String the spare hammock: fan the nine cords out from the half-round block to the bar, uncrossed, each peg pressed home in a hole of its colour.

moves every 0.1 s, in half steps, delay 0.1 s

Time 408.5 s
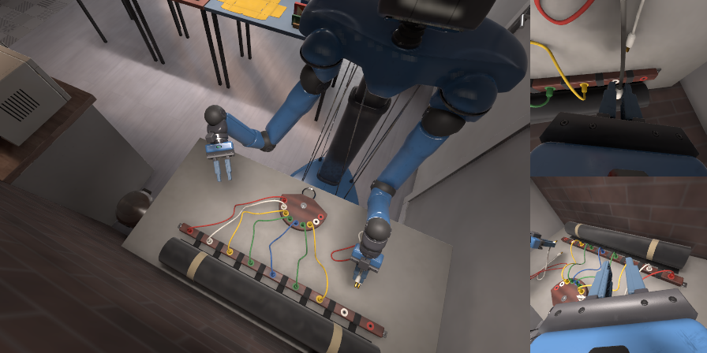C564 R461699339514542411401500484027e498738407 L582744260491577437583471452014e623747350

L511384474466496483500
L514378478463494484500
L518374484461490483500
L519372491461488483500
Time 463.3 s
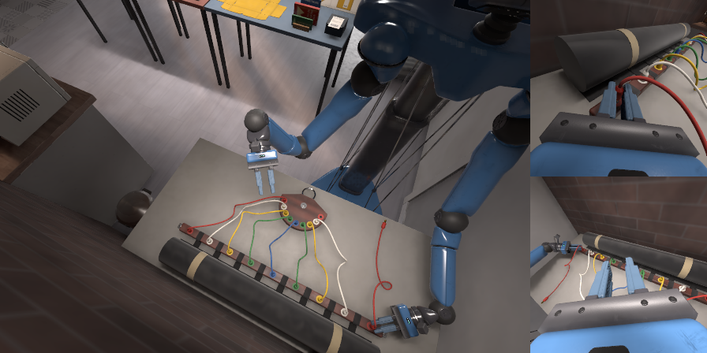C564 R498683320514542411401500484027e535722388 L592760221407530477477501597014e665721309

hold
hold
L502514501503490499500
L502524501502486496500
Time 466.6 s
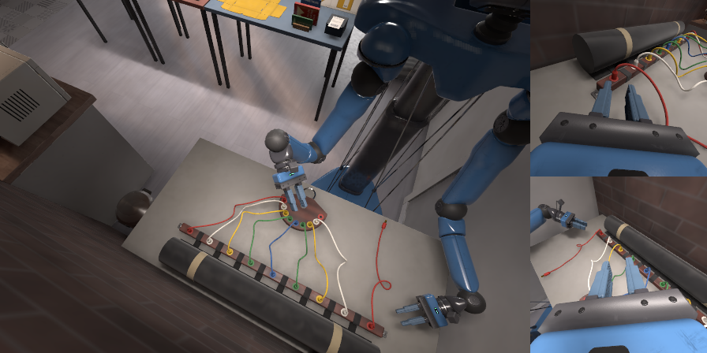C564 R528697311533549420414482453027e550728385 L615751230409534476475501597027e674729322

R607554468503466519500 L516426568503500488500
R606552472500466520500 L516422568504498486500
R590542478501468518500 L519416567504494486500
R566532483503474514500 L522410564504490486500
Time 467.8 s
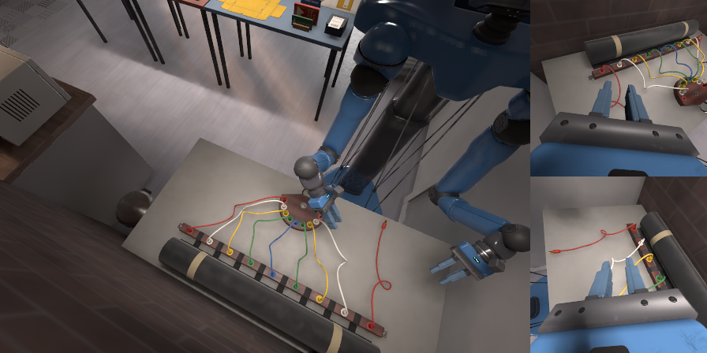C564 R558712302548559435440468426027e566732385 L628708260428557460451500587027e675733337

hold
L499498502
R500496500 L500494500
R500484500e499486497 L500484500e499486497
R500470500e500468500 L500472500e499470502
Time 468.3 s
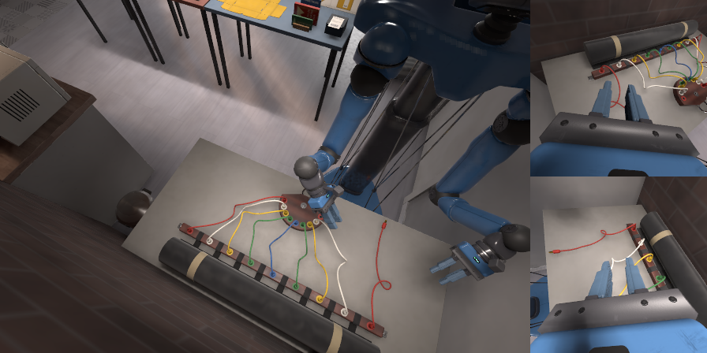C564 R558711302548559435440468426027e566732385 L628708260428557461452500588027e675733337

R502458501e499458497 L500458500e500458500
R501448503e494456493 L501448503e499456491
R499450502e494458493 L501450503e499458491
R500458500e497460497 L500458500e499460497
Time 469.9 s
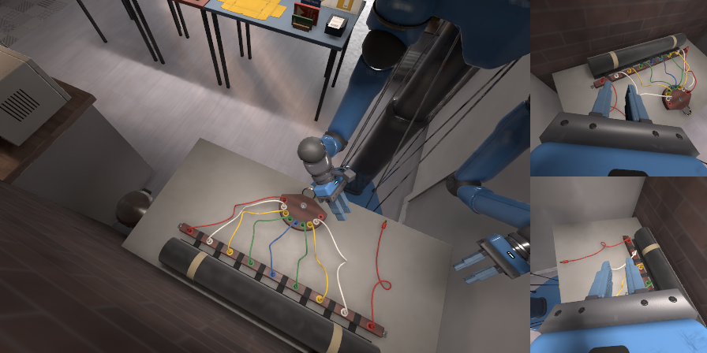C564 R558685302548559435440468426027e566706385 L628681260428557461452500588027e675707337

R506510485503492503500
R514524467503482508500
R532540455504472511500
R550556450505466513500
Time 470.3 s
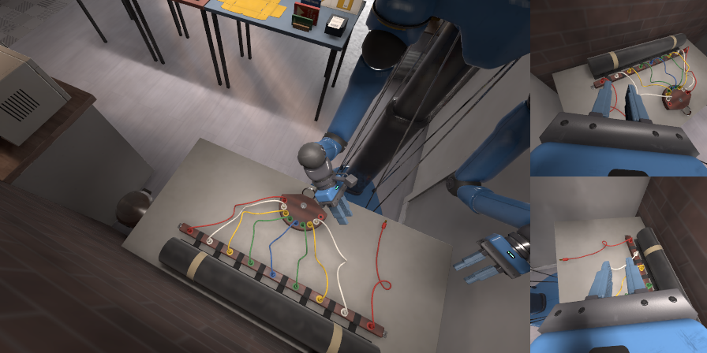C564 R560687299551561440446468422027e565705382 L628681260428557461452500588027e675707337

R564570452507460514500
R573580462510458513500
R576586474510458511500
R578588486511456509500
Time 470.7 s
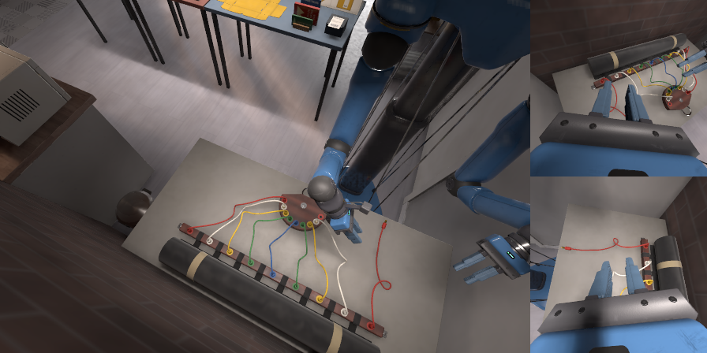C564 R573702288560570460474469408027e567703374 L628681260428557461452500588027e675707337

R580586495511456509500
R581586504511456509500
R581586513512456507500
R582584522512454507500
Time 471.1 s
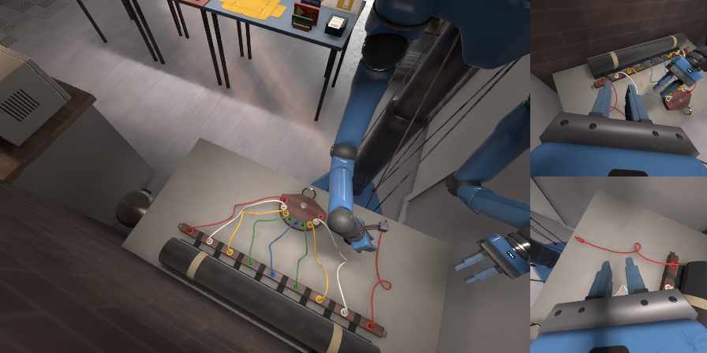C564 R591722287564576488509477403027e572701368 L628681260428557461452500588027e675707337

R581582530512454507500
R579578538510452507500
R576576550511450505500
R573572558512448503500
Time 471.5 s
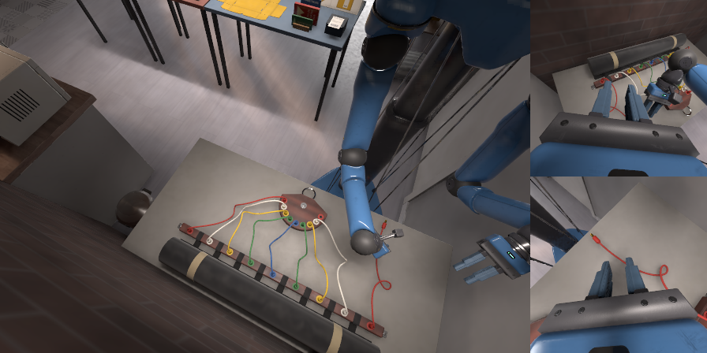C564 R609741293558579518544487411027e578699363 L628681260428557461452500588027e675707337

R567566566512446503500
R561560570512446503500
R547548564510454502500
R531536550506466501500
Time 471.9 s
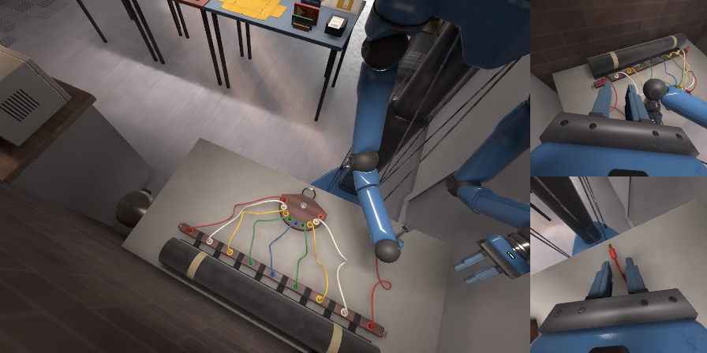C564 R624756307543577547577496436027e587696358 L628681260428557461452500588027e675707337

R514524534506480501500
R502512520506492501500
R498504510504498500500
R498502504
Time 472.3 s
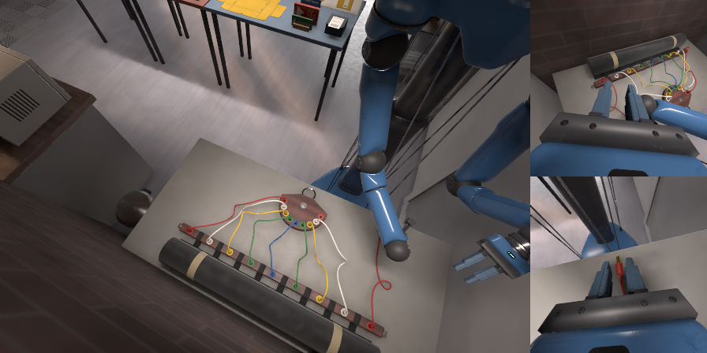C564 R628762316533575558587499450027e591695356 L628681260428557461452500588027e675706337

hold
R500500500
hold
hold
R500518500499502502500
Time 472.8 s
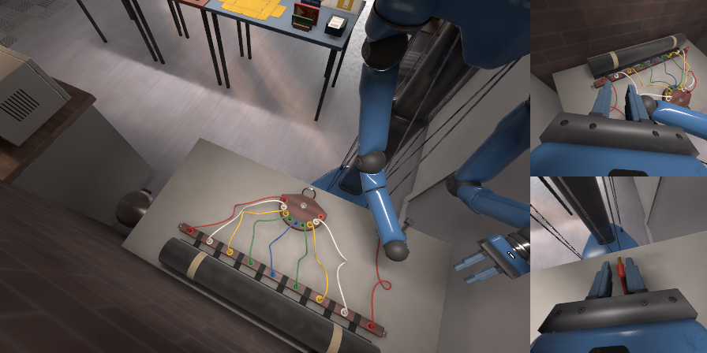C564 R628762316533574558587500450027e591695356 L628681260428557461452500588027e675707337

R500536500499504502500
R500538500
R499530497
R499520497500500500500
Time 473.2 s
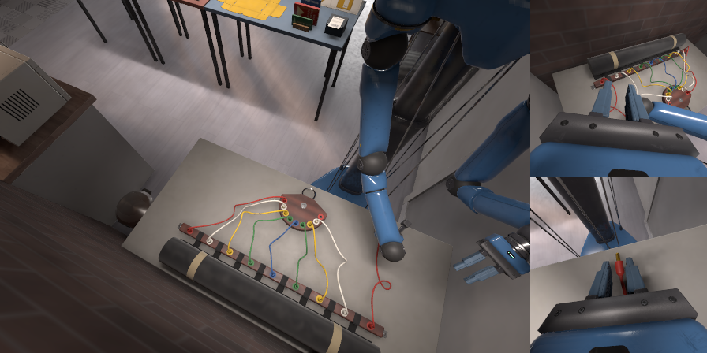C564 R628769316534574558586500449027e592693354 L628681260428557461452500588027e675707337

R500512500
hold
hold
hold
hold
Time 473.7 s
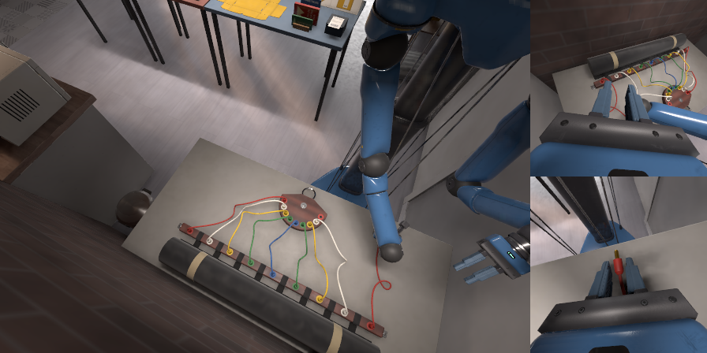C564 R628772316534574558586500449027e592692351 L628681260428557461452500588027e675707337

R500500500500500500473
hold
hold
hold
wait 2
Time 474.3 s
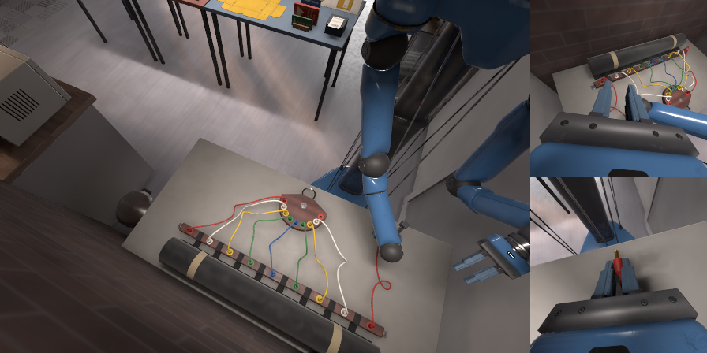C564 R628772316534574558586500449015e592692351 L628681260428557461452500588027e675707337

hold
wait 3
R497486501
R496472500498498499500
R490468502492492499500
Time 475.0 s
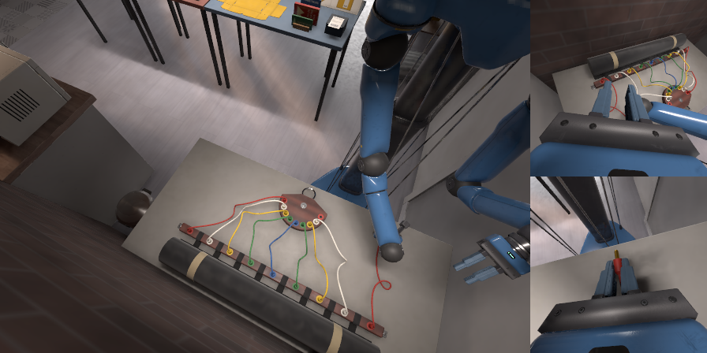C564 R628770316534575557586500449014e592692352 L628681260428557461452500588027e675707337

R483468504483488495500
R470470504473480493500
R456470505466474492500
R442472508461470490500
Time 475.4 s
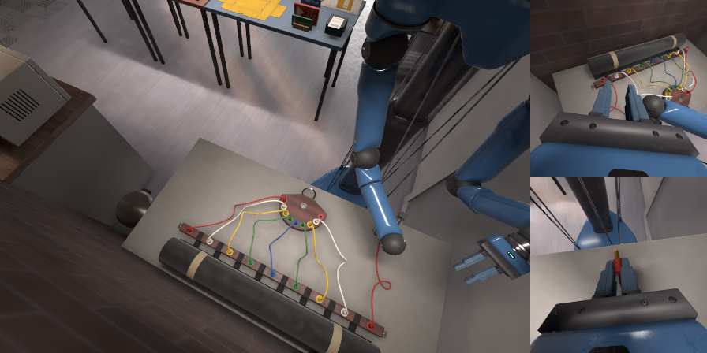C564 R623763316531582548591489461014e589699363 L628681260428557461452499588027e675707337

R431476509457466488500
R424480509453464488500
R420482509451464488500
R415482511451464488500
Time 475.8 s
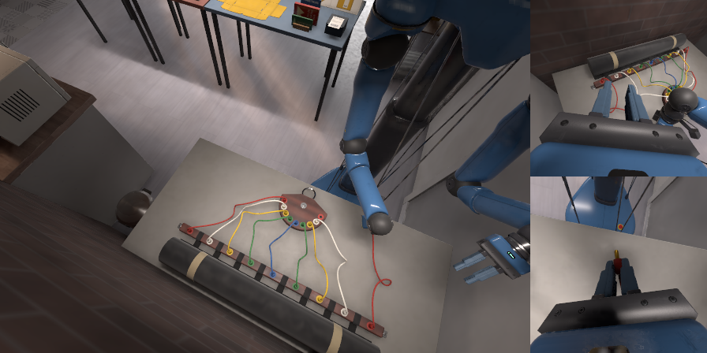C564 R607757318529592525596472492014e583706380 L628681260428557461452499588027e675706337

R412484512452464490500
R415486511452464490500
R415486509451464488500
R417488510451464488500
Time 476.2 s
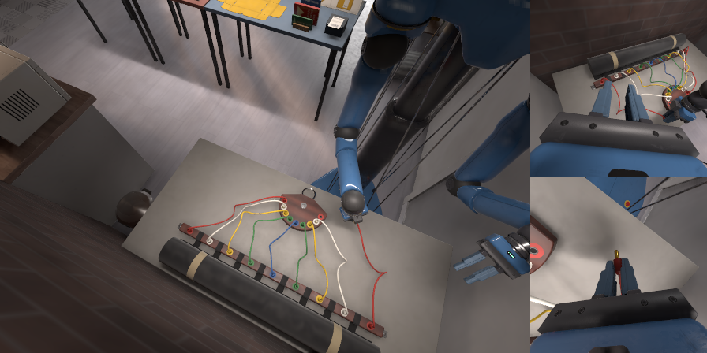C564 R588754321535594499590467530014e579708398 L628681260428557461452500588027e675706337

R419490511451464488500
R422492510453464488500
R426494510453466488500
R433498508451466488500
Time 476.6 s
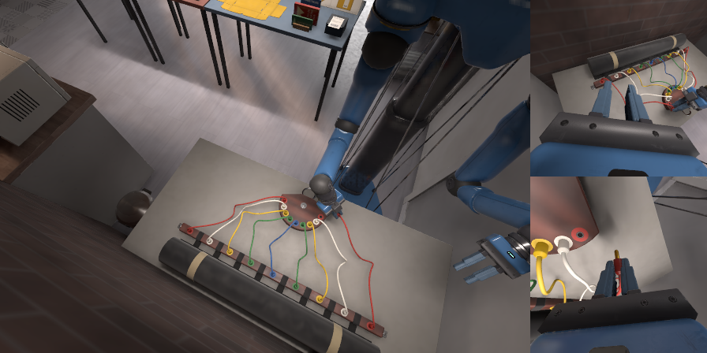C564 R570751323547585476574477563014e582708406 L628681260428557461452500588027e675707337

R440504509452466490500
R456512507460470492500
R472520505468476493500
R484522502482486497500
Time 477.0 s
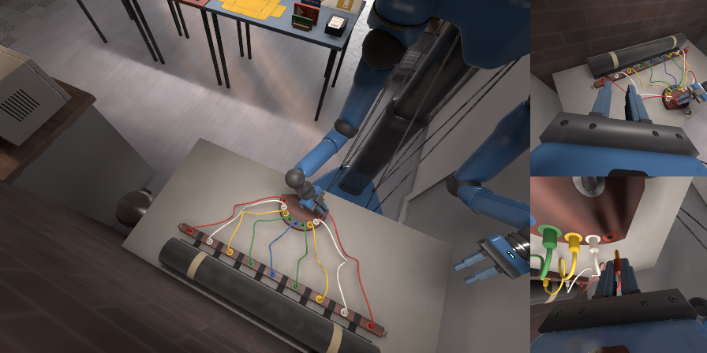C564 R559753325561570463556496583013e580709403 L628681260428557461452500588027e675707337

R493522501494494499500
R499514502
R500506500
hold
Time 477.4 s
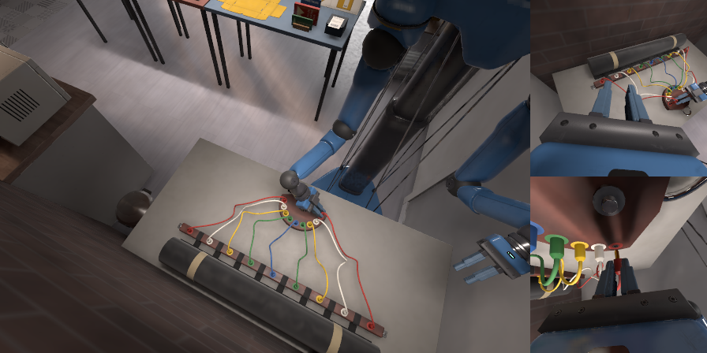C564 R557757325563567462552500586013e578708402 L628681260428557461452500588027e675707337

R500500500
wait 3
R500504500
R500510500499500497500
R499512502
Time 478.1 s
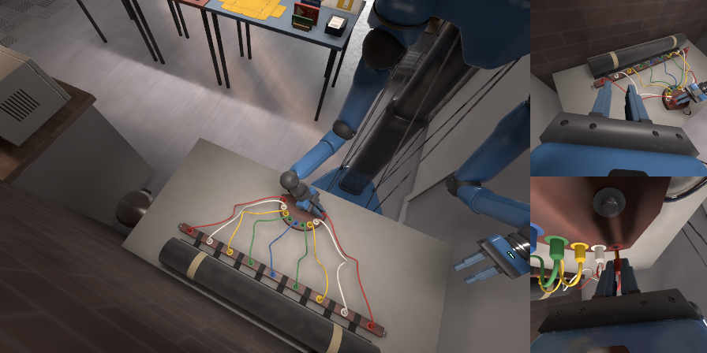C564 R557758325563567462552500586013e578708401 L628681260428557461452500588027e675706337

R499510502500500500500
R500510500
R502508501
R502504501
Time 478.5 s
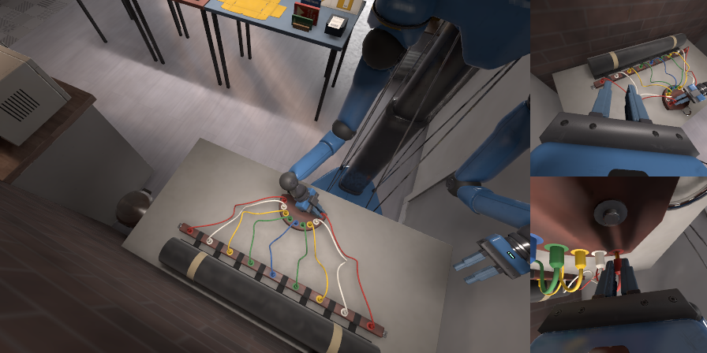C564 R557760325564567462552500586013e578708401 L628681260428557461452500588027e675706337

hold
hold
R502512501
R502522501502502501500
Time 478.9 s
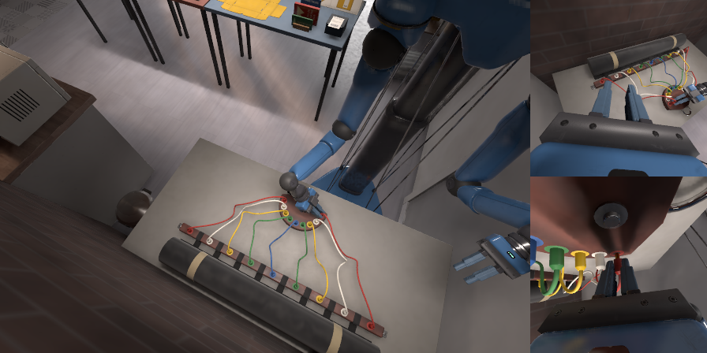C564 R557761325564567461552500586013e578708401 L628681260428557461452500588027e675706337

R500526500502510501500
R499528502501514503500
R499524502503502503500
R499524502505490504500
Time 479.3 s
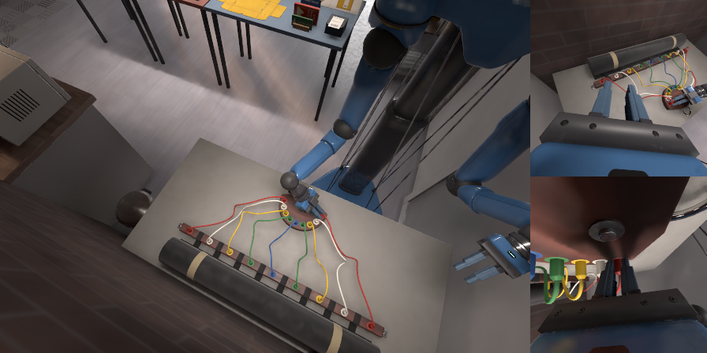C564 R557764325562566457557501582014e579708402 L629681260428557461452500588027e675706337

R499524502505494504500
R499520502505504504500
R501512503503502503500
R501502503501496503500
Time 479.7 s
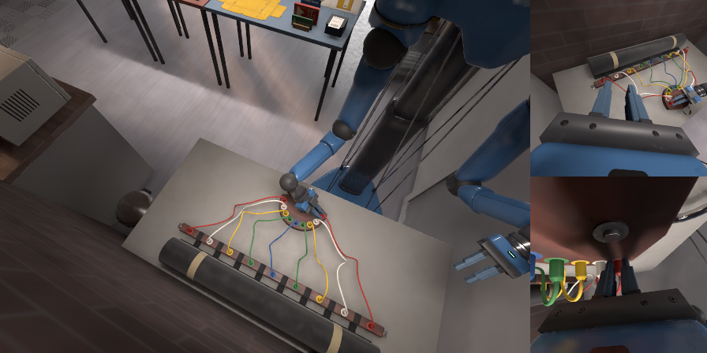C564 R557764325563566459554500584014e578708401 L629681260428557461452500588027e675706337

R501500503502494501500
hold
hold
L501498503
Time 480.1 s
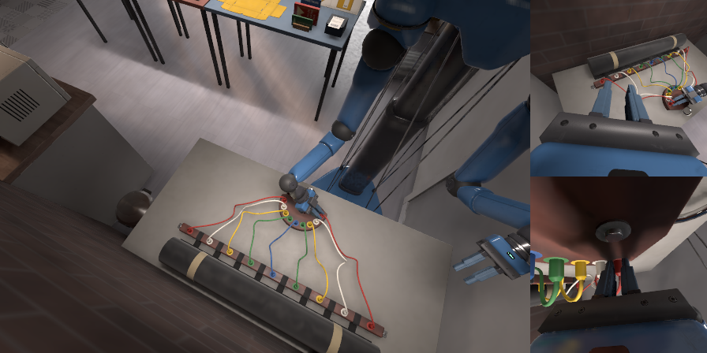C564 R557764325564566461552500586014e577709401 L628681260428557461452500588027e675707337

R499500502
R499498502
R499494502
hold
hold
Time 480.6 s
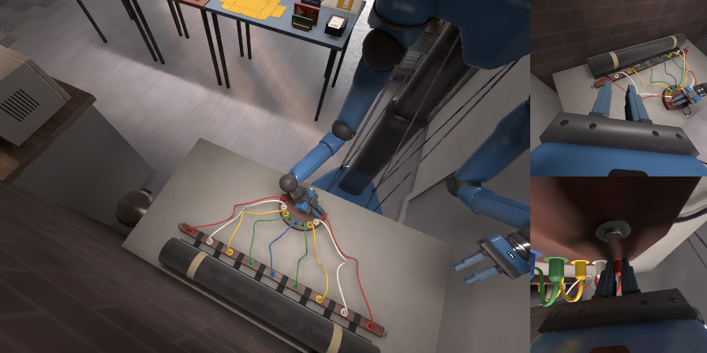C564 R557764325564567461552500585014e578709401 L628681260428557461452500588027e675707337

hold
R499494502500500500510
R499494502500500500508
hold
hold
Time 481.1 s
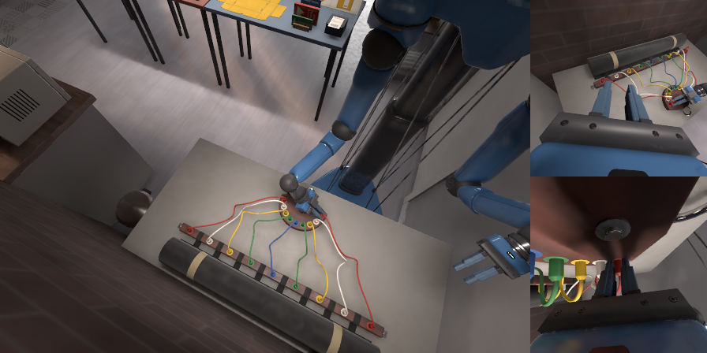C564 R557764325563567462552500585015e578708401 L628681260428557461452500588027e675707337

R498496504
R484486511
R468472519
R448456530
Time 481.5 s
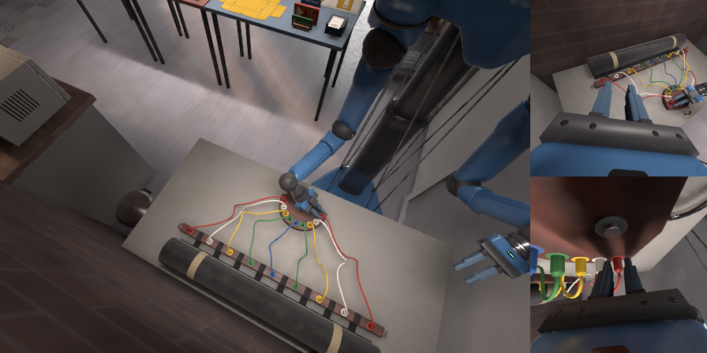C564 R556762326564567462552500585022e577708401 L628681260428557461452500588027e675706337

R434446537498498504500
R425460527498494521500
R423480512497488542500
R419486506497484553500
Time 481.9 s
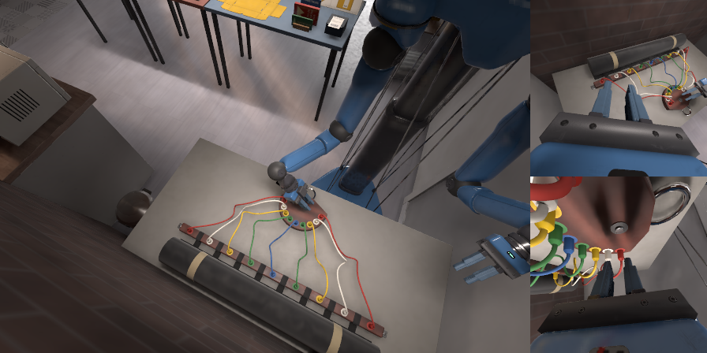C564 R542752333559571462550504586022e574708399 L628681260428557461452500588027e675706337

R414482507498480556500
R411474510502480555500
R406464510504480556500
R404454511506480557500
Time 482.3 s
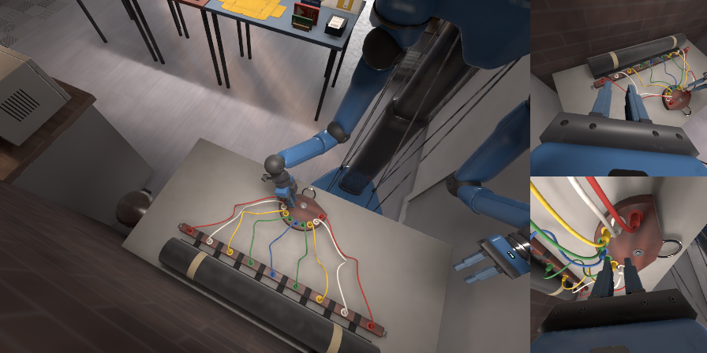C564 R523748335531589467532523592022e571708397 L628681260428557461452500588027e675707337

R405446513508480558500
R405436518510480557500
R405428522514482554500
R409422528518484554500
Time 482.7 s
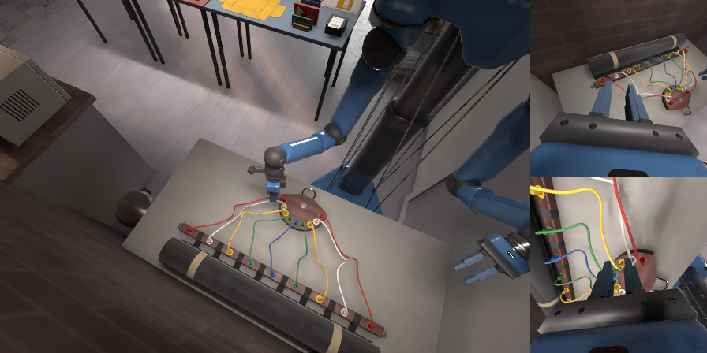C564 R502736338495597475506525597022e567707394 L628681260428557461452500588027e675707337

R416418533521486553500
R432428536522488544500
R451444533521492533500
R473464523515496522500
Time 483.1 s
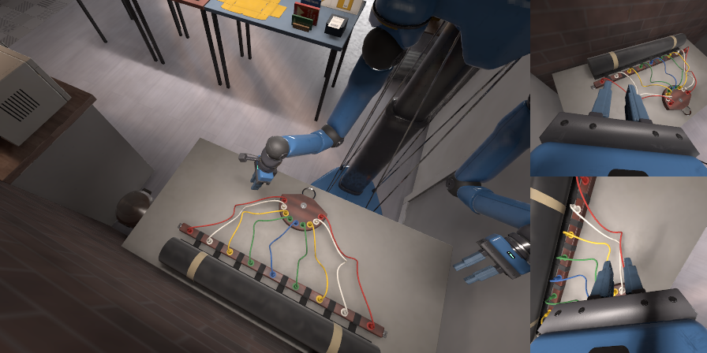C564 R484719345461591487488509599022e564706392 L628681260428557461452500588027e675706337

R488480512508496512500
R495490507504498506500
hold
hold
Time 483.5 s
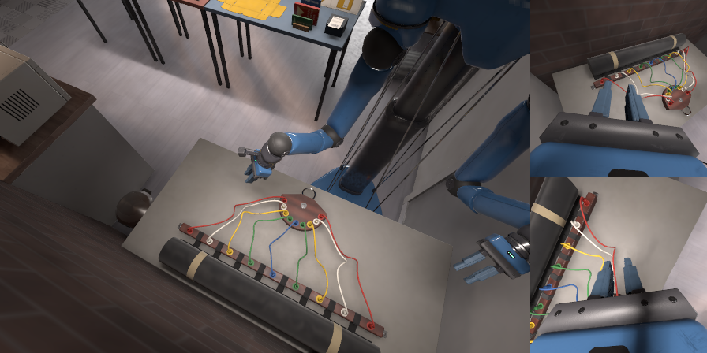C564 R480713348451587492485500599022e563706391 L628681260428557461452500588027e675707337

R500500500
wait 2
R500470500500500500508
R500444500
R500442500
